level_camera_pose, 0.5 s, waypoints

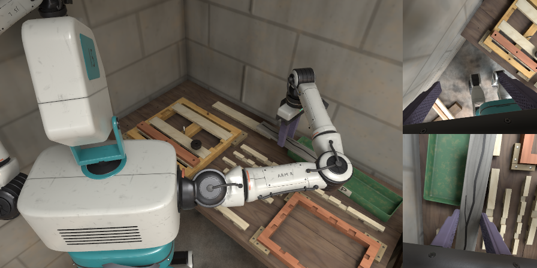R 298 759 769, -1 100 1, -73 0 -68, 45. L -392 493 790, 0 100 0, 100 0 4, 128. Base. Camera 858, -1 69 73, 100 1 0
R575690442499600501427500432045 L402623448500600500600500504128 B500500500

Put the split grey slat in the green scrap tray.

R615694425500600500424500435035
